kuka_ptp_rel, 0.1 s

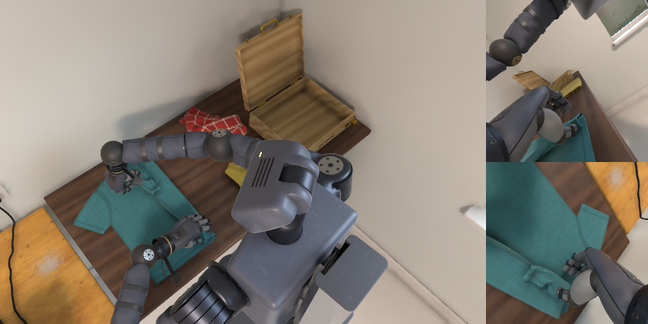R joints 76 -10 -83 40 65 -81 -39, 620 32 54, 13 -63 -76, 11 78 -62, 34, tips 15 22 124, 21 71 125, 4 71 125, -13 72 122, -28 74 109. L joints 19 45 -51 120 99 -45 -63, 310 5 45, -5 -54 -84, 8 83 -55, 30, tips 15 -24 124, 21 -69 125, 4 -69 125, -13 -70 121, -28 -72 109. Torso joints 634. Base. Camera -130 365 1266, 36 -44 -82, -73 -68 4

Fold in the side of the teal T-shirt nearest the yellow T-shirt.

R: PTP_REL {A1 -0.19, A2 1.20, A3 0.50, A4 1.67, A5 0.22, A6 0.26, A7 0.59}
L: PTP_REL {A1 0.73, A2 -0.02, A3 -0.54, A4 0.33, A5 -1.26, A6 -0.11, A7 1.71}
